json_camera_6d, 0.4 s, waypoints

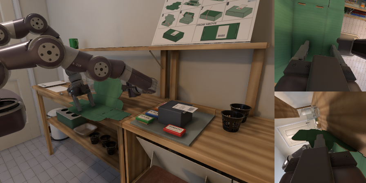R -84 -14 905, -66 6 75, 20 98 9, 0. L -291 87 893, 36 93 -1, -65 24 -72, 75. Base. Camera 1134, -3 -96 -27
{"right": {"position": [-0.084, -0.014, 0.905], "rotation": [0.729, -0.209, 0.652, 0.196, 0.976, 0.094], "gripper": 0.000}, "left": {"position": [-0.291, 0.087, 0.893], "rotation": [0.671, -0.267, -0.691, -0.647, 0.242, -0.723], "gripper": 0.075}, "base": [0.000, 0.000, 0.000]}

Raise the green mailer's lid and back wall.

{"right": {"position": [-0.121, 0.010, 0.892], "rotation": [0.499, -0.247, 0.831, 0.473, 0.881, -0.022], "gripper": 0.000}, "left": {"position": [-0.291, 0.095, 0.893], "rotation": [0.674, -0.271, -0.687, -0.652, 0.219, -0.726], "gripper": 0.075}, "base": [0.000, 0.000, 0.000]}
